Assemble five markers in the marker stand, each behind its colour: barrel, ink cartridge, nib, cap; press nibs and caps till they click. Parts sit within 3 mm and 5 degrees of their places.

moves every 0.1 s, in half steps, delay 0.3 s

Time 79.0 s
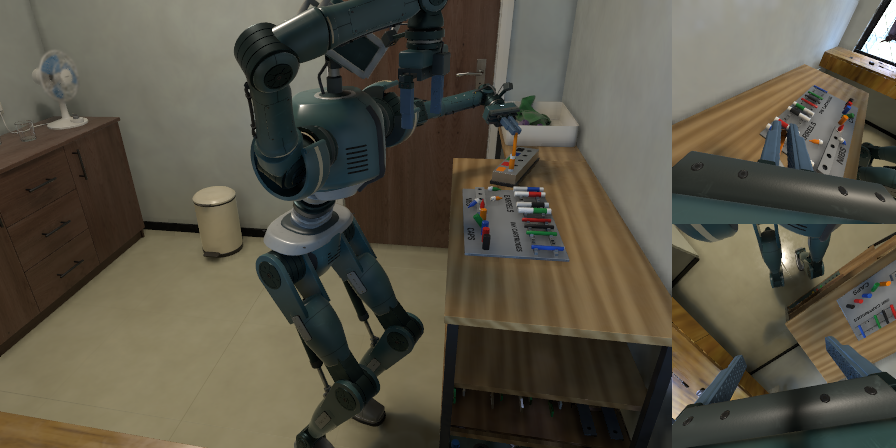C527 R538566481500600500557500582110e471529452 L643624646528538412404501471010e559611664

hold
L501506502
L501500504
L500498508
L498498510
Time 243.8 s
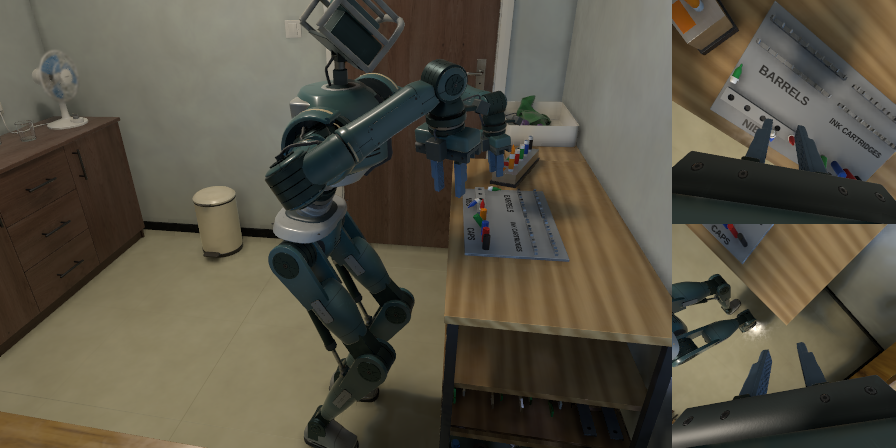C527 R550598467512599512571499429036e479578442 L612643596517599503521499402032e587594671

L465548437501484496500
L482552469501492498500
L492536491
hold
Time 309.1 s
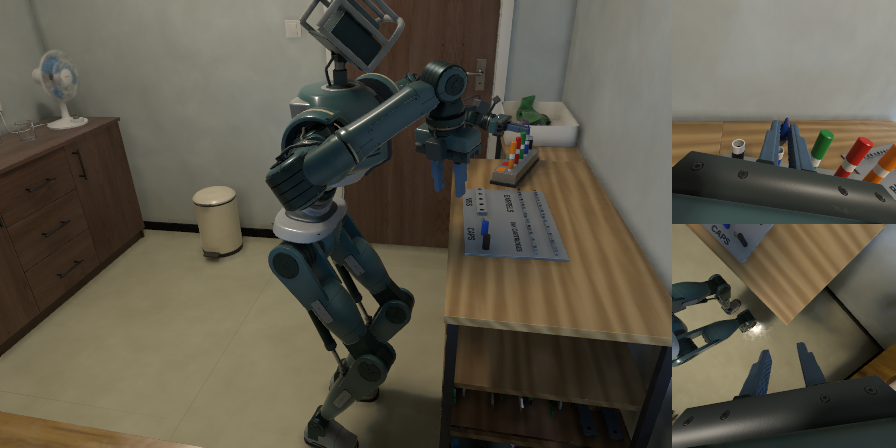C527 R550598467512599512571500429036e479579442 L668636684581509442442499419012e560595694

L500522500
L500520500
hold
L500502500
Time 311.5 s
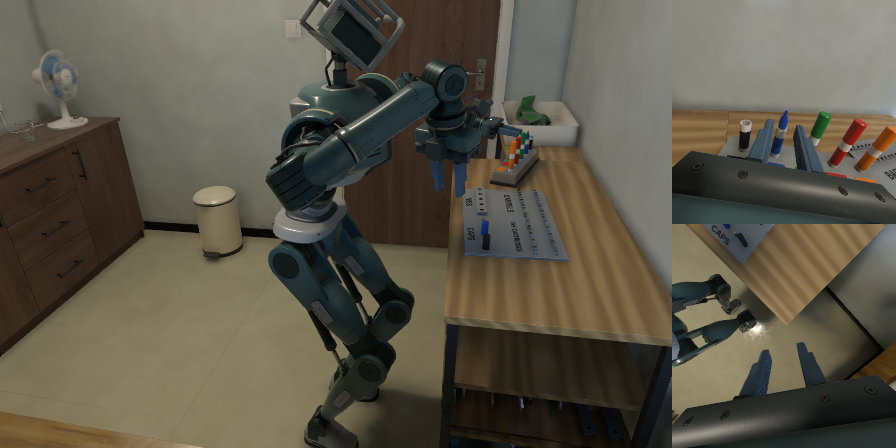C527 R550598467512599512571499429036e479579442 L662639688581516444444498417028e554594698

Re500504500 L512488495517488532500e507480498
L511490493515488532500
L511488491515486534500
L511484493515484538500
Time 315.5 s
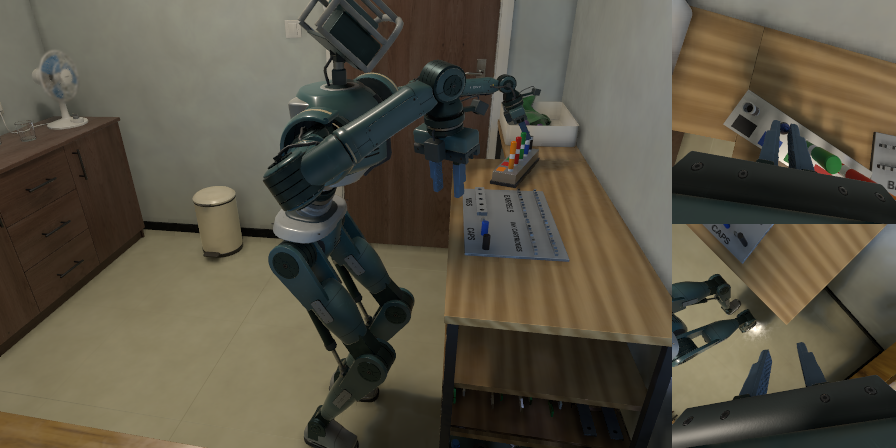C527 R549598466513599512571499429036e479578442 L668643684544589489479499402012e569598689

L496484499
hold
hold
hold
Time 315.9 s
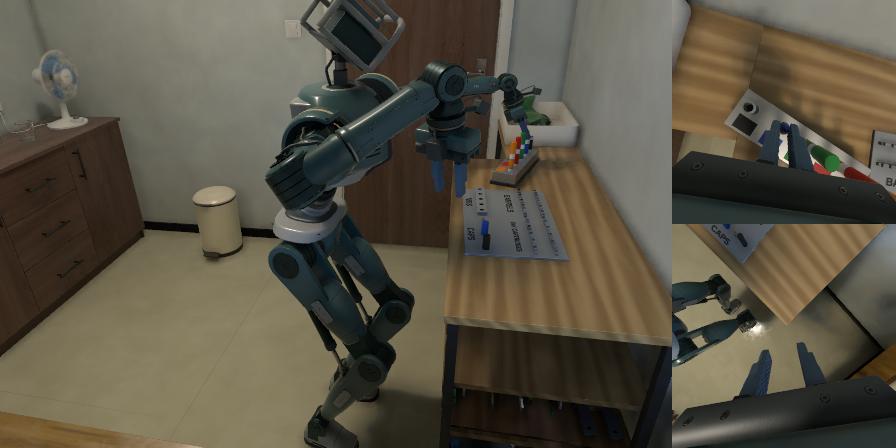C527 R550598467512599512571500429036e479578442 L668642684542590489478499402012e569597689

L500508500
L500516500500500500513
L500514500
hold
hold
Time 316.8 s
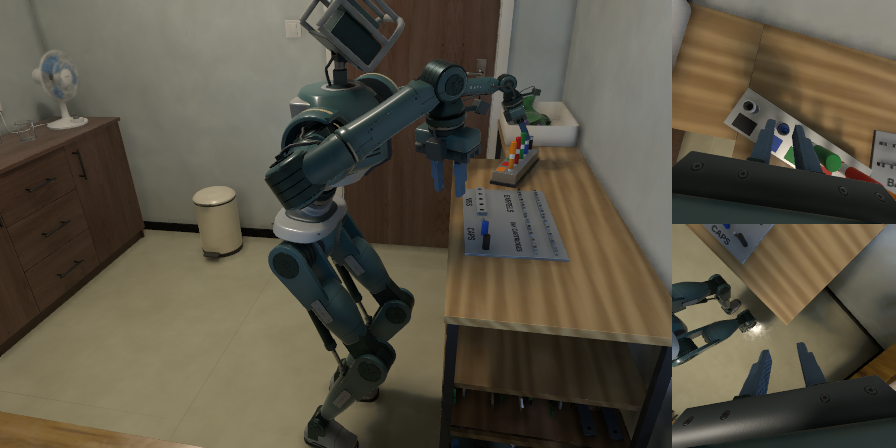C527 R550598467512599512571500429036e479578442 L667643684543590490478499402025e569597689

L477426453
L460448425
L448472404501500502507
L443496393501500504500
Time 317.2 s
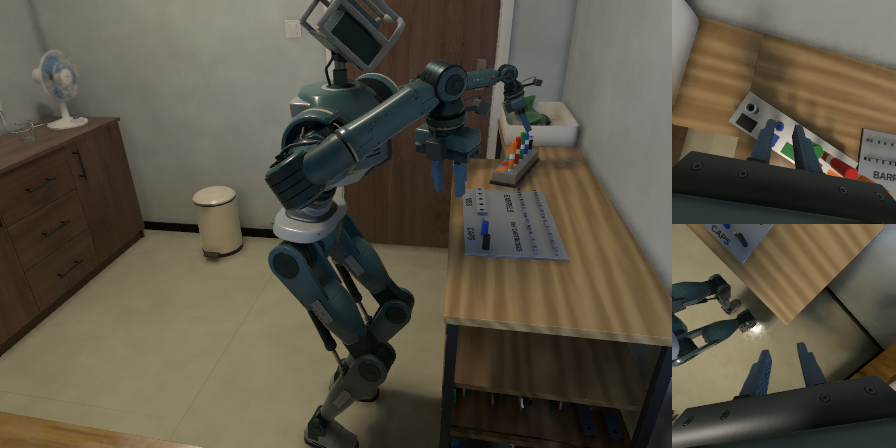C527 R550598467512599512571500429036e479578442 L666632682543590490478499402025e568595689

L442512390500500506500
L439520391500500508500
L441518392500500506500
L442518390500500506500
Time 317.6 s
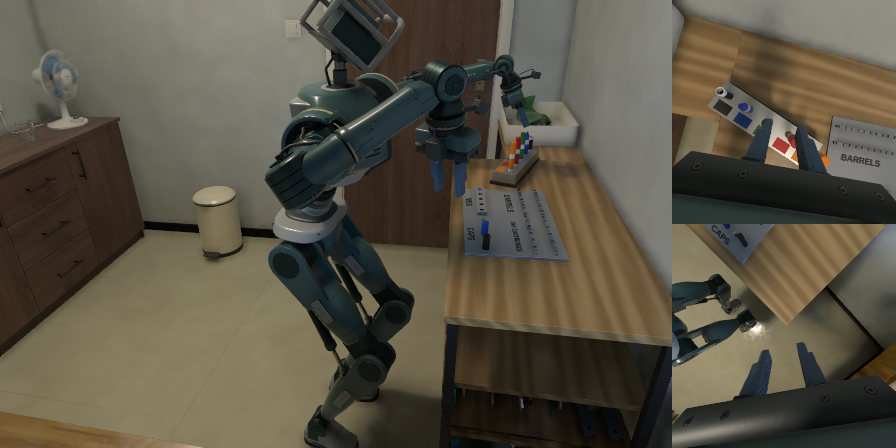C527 R550598467512599512571500429036e479578442 L656625663542590491478500402032e564593693

L442518390500500506500
L442518390500500506500e534508477
L441518392500500506500e541512469
L442516390500500506500
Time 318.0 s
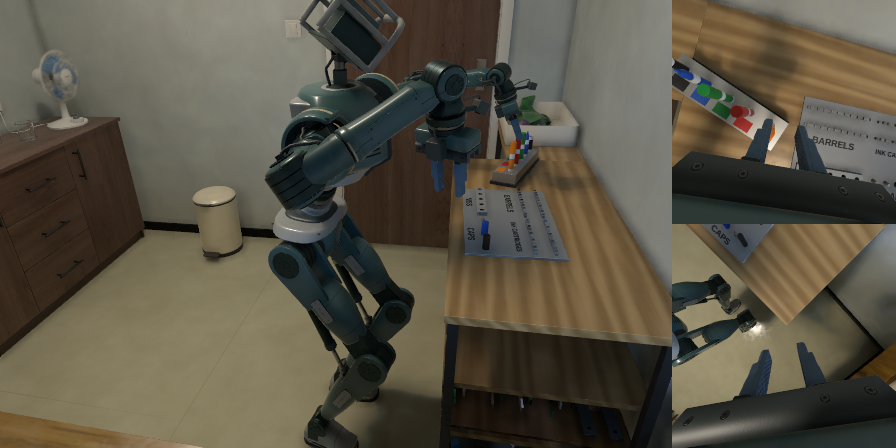C527 R550598467512599512571500429036e479578442 L643629640538592491479500402032e565594691

L441518392500500506500
L441518392500500506500
L441516392500500506500
L441516392502500507500
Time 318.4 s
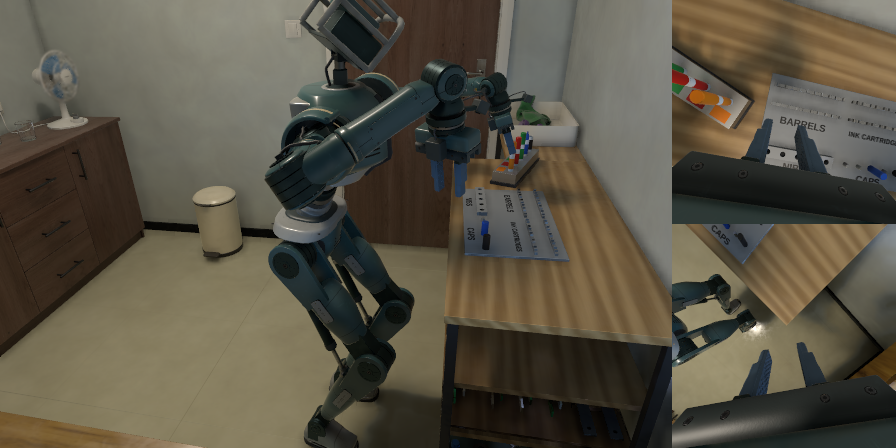C527 R550598467512599512571499429036e479578442 L628633613533594492479499402032e577599681

L441516392502500507500e557516409
L441516392500500506500
L441516392500500506500e544506396
L441518392500498506500e539494395
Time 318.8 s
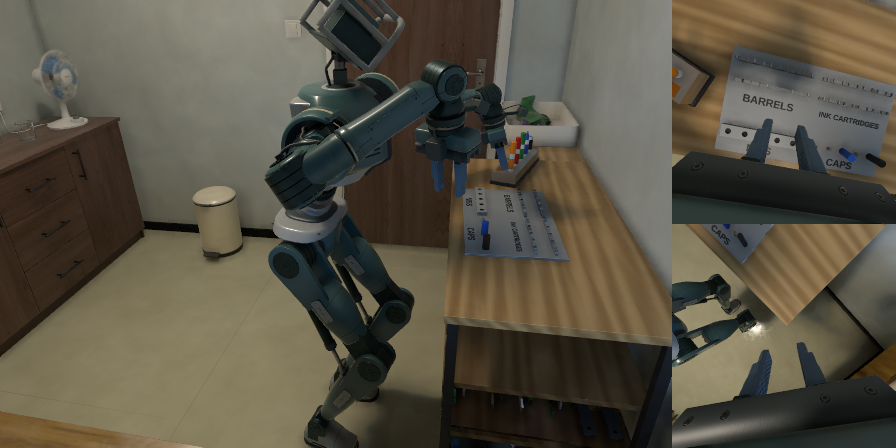C527 R550598467512599512571499429036e479578442 L617636593530595493479499402032e587603669

L444522397500498506500e531478399
L452540412e518494414
L463560430499500504500e506518433
L477568458e497536461
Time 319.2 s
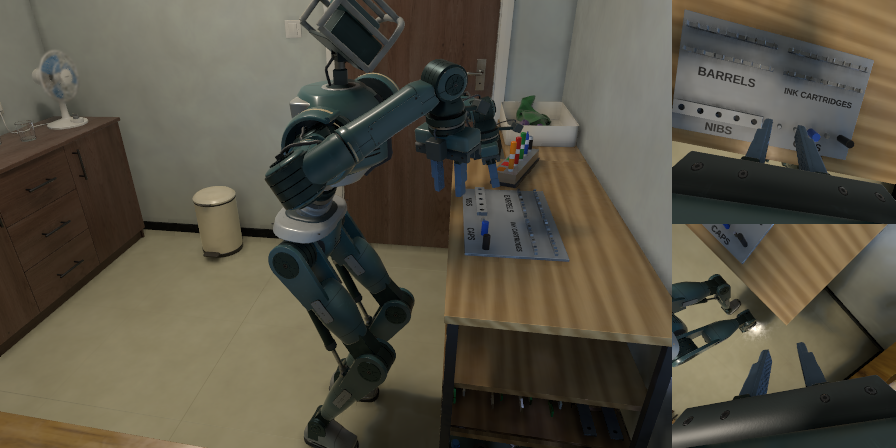C527 R550598467512599512571499429036e479578442 L604640570525597494480499402032e597604646

L489562482e494532486
L495538494e496520499
L500512500
hold
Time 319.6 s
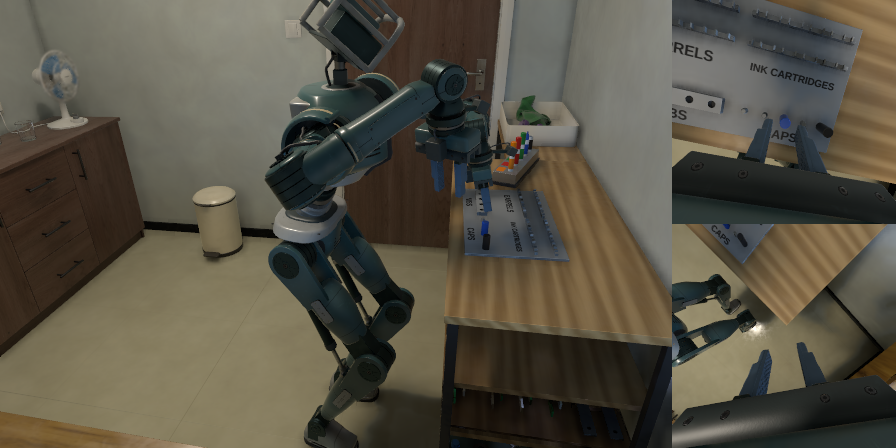C527 R550598467512599512571499429036e479578442 L596651554523597495480499402032e599606631

hold
L500516500
L500534500
L500542500
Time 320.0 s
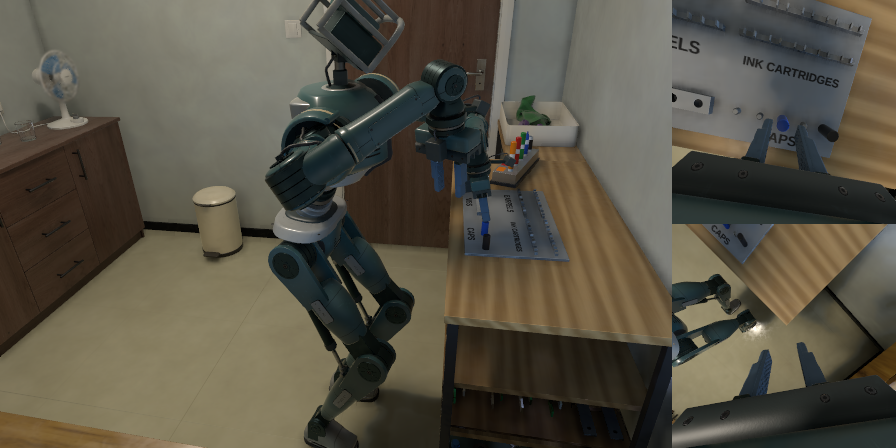C527 R550598467512599512571500429036e479578442 L595656554523597494480499402032e599609631

L500536500500500500468
L500522500
hold
hold
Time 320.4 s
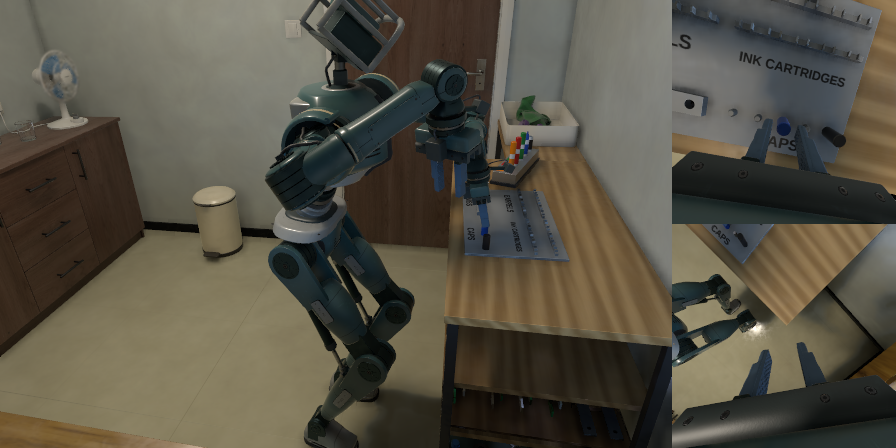C527 R550598467512599512571500429036e479578442 L595662554523597494480499402032e598612631

L500494500
L500464500
L500430500
L498406499
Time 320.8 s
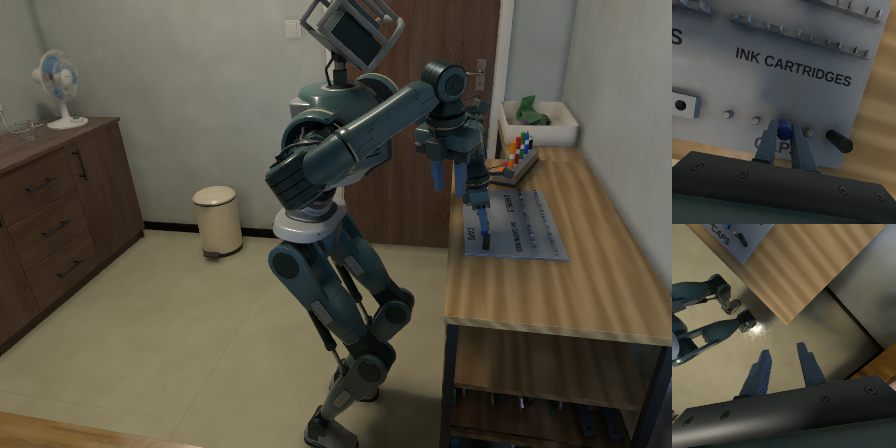C527 R550598467512599512571499429036e479578442 L595664554523597494480499402018e598613631

L499394502e511444491
L504390507e512418502
L513396521502498501500e509404519
Re500500500 L530422553502494501500e498424556
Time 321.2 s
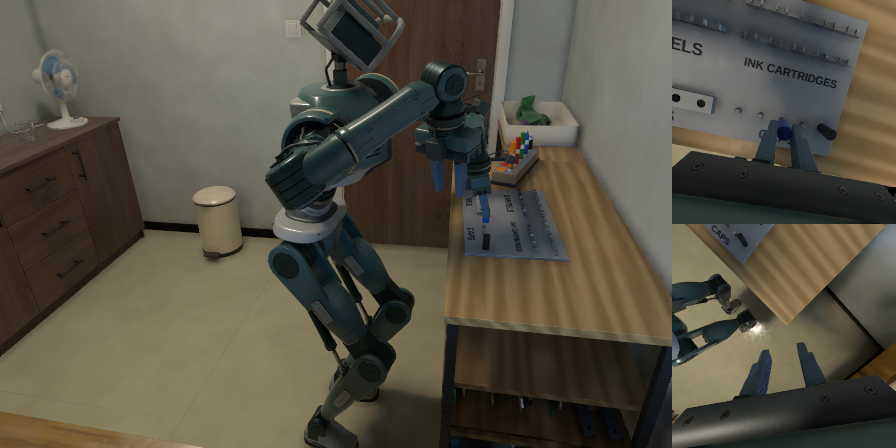C527 R550598467512599512571500429036e479578442 L595648554523597494480498402018e600604630

L546454587500490500500e486460592
L559478608500488500500
L563492614500488500500
L563498616502488501500
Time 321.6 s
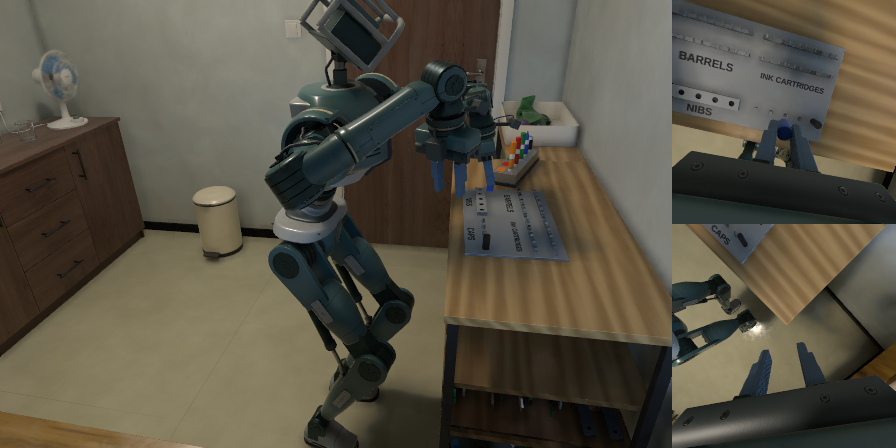C527 R550598466512599512571500429036e479578442 L598630559523597495482499402018e600590635

L563498616502486501500
L563498616500486500500
L563500616500488500500
L563498616500488500500
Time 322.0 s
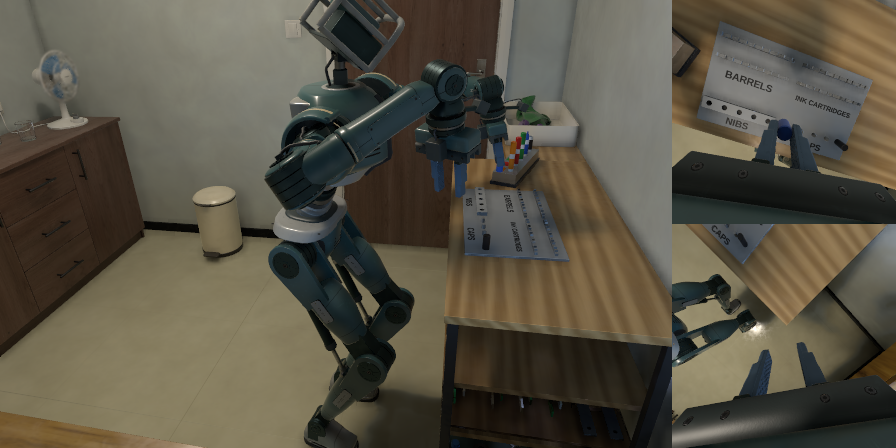C527 R550598467512599512571500429036e479578442 L611627583523597497491499400018e594589659

L563498616501486498500
L563498616502486499500
L563496616502486501500
L563496616500488500500
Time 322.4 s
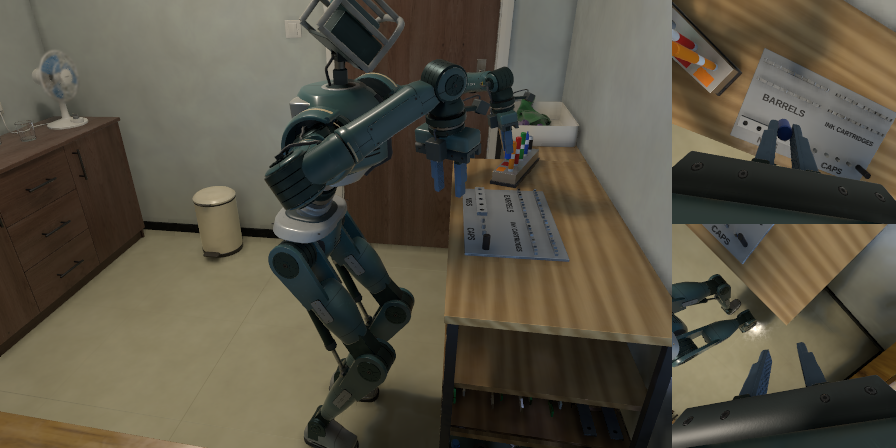C527 R550598467512599512571500429036e479578442 L625627608523597498500498400018e583590676

L561498615501488498500
L561498615501486498500
L563498616501486498500
L563496614502488499500
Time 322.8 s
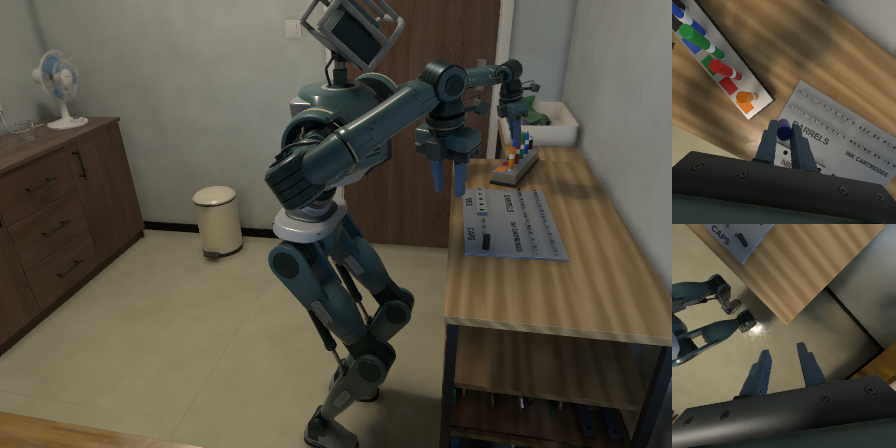C527 R550598467512599512571500429036e479578442 L641626636523597501511498401018e573591686

L563496614502488499500
L563496614501486498500
L561500609501486498500
L548514584502490501500
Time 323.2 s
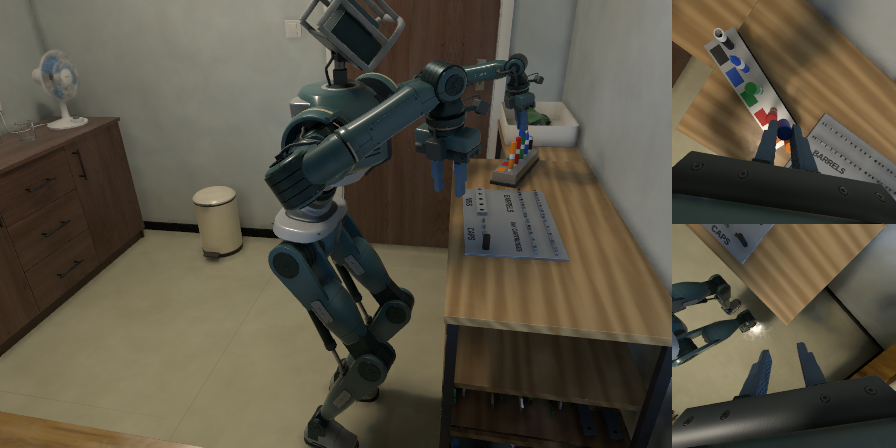C527 R550598467512599512571499429036e479578442 L653625658523597503520499402018e573591686

L534524554502494499500
L518518524
L506506506
L502500499500500500500
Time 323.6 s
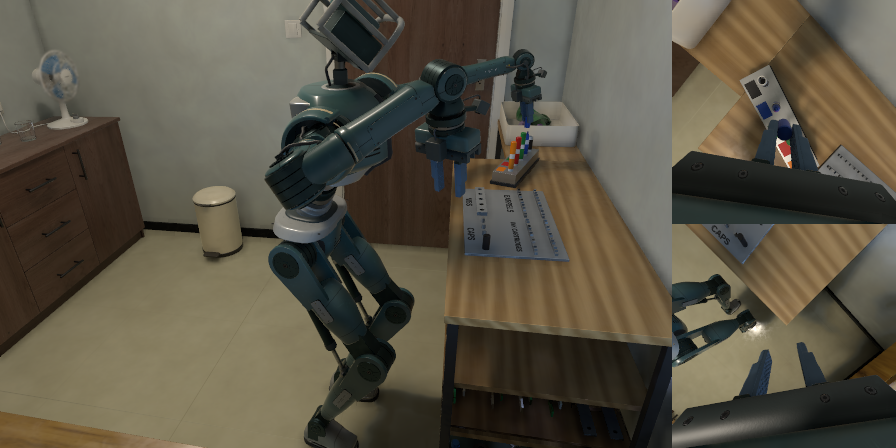C527 R550598467512599512571499429036e479578442 L666627682522597505529499404018e580590679

hold
hold
hold
hold
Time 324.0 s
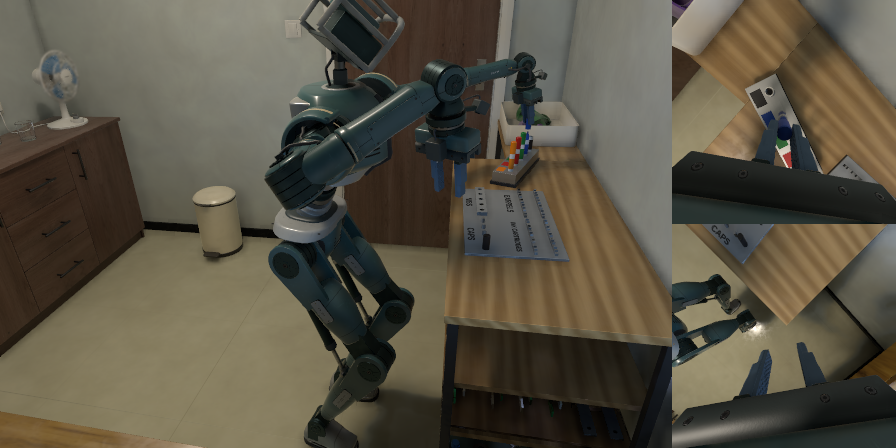C527 R550598467512599512571499429036e479578442 L667629684523597506530499405018e581590679

L501508498
L499518498
L498528499
L500532500
L502534501
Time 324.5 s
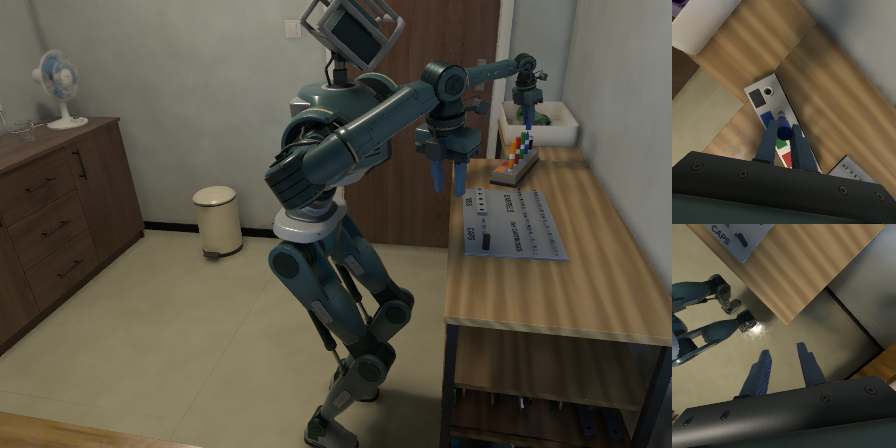C527 R550598467512599512571500429036e479578442 L667630684523597506530499405018e581590678

L500536500
L500530500
L502524501
L502528501
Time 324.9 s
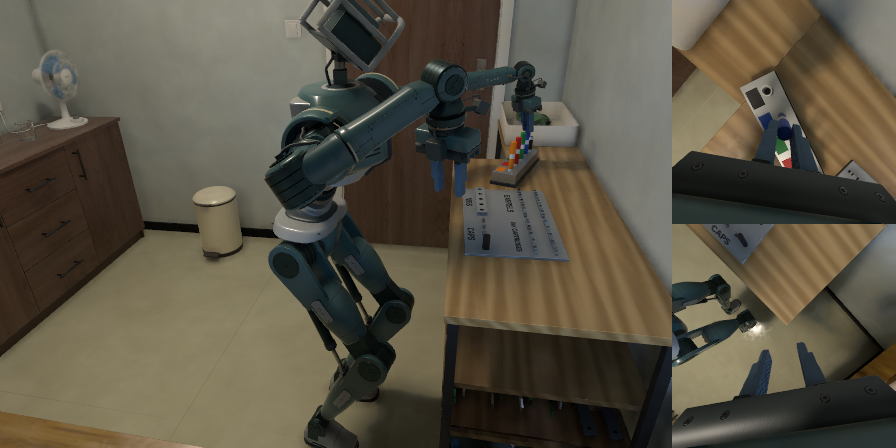C527 R550598467512599512571500429036e479578442 L667637684522597506530499405018e580593679

L501536502
L501536502
L501534502
L501522502
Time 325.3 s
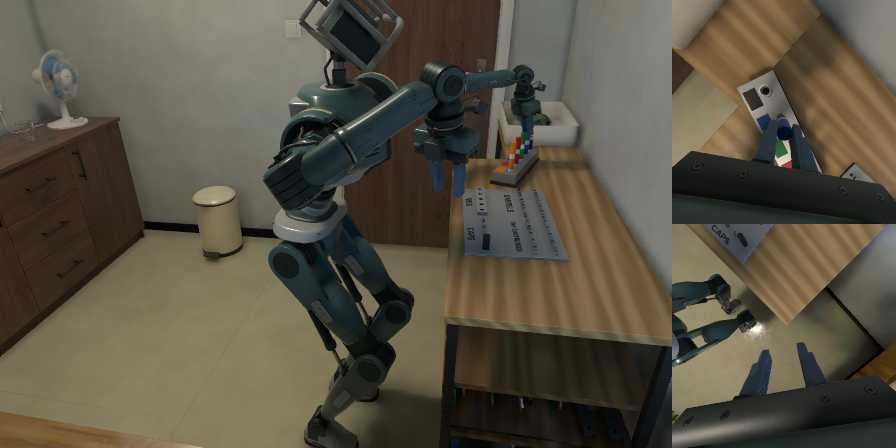C527 R549598466513598512571499429036e479578442 L668639683524597506530498405018e580594680

L499510504
L498496501e502490501
L498486501
L498484499
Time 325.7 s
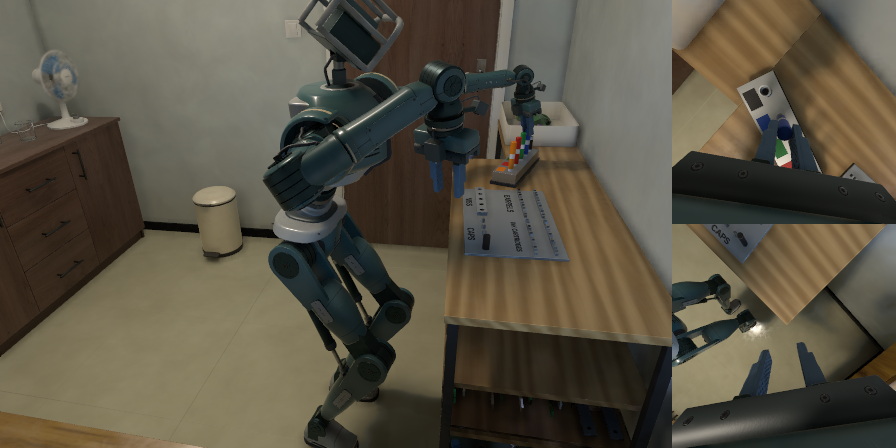C527 R550598466512599512571500429036e478578442 L668639684524597506530499405018e580594679

hold
hold
hold
L500508500
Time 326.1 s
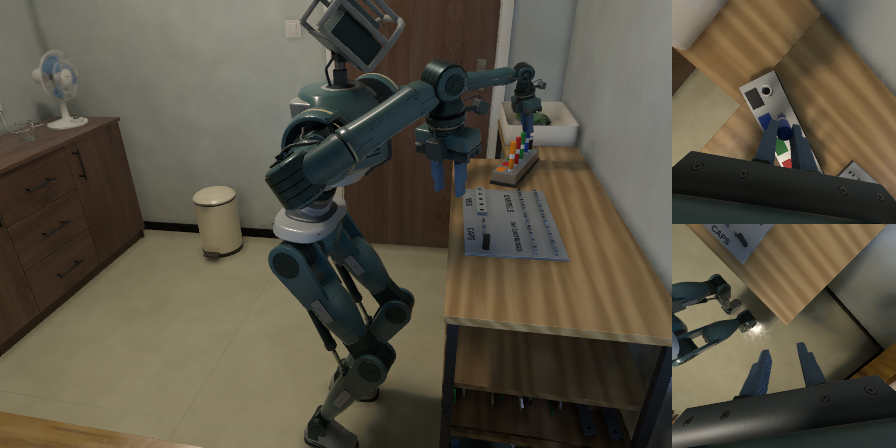C527 R550598467512599512571500429036e479578442 L667637684523597506530499405018e580592680

L500516500500500500513
L500514500
hold
hold
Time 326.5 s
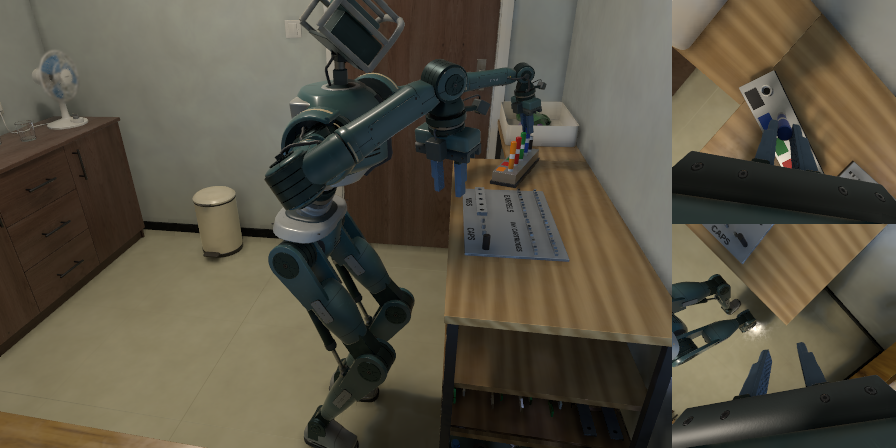C527 R550598467512599512571500429036e479578442 L667638684523597506530499405024e580593680

L499494498
L499466498
L497440491
L478442456
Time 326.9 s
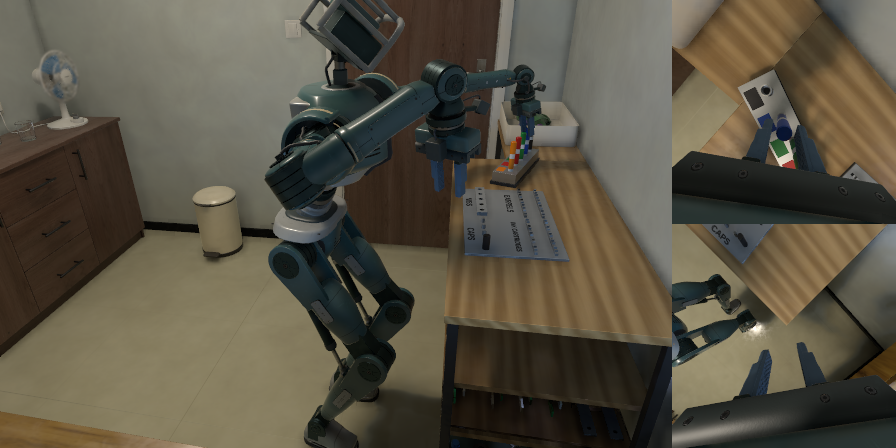C527 R550598467512599512571500429036e479578442 L667639684523597506530499405031e580593680

L459462416
L447486394499504502500
L442502384499508504500
L440512381499510504500
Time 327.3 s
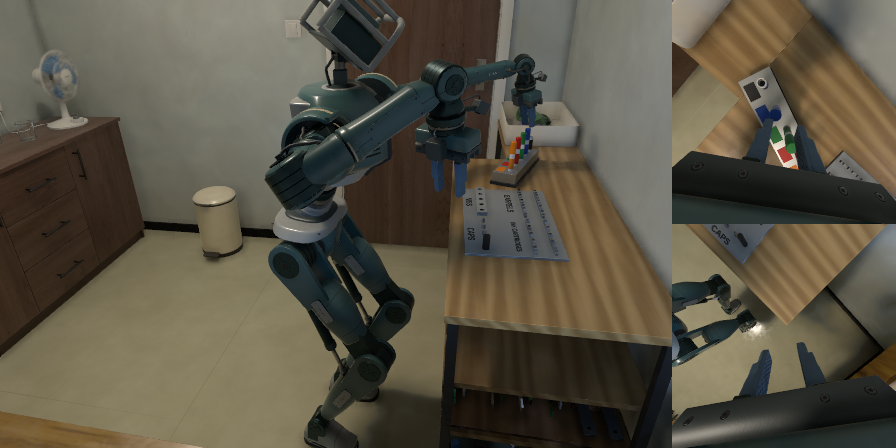C527 R550598467512599512571500429036e479578442 L664628677523597506530499405031e579590681

L440516381499512504500
L440520381498512506500e507500496
L441520379498512506500
L441518379498514506500
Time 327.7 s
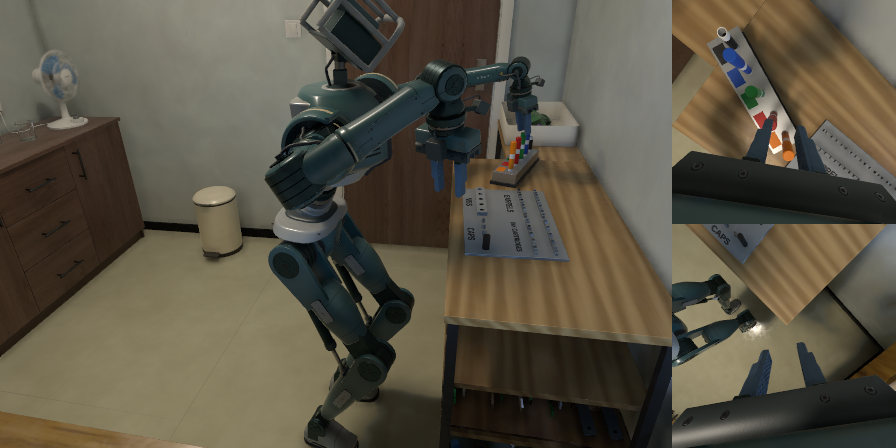C527 R550598467512599512571500429036e479578442 L650629650522597505523499403031e574592685

L440518381498514506500
L442518382499512504500
L442516382499512504500
L442516384499514504500
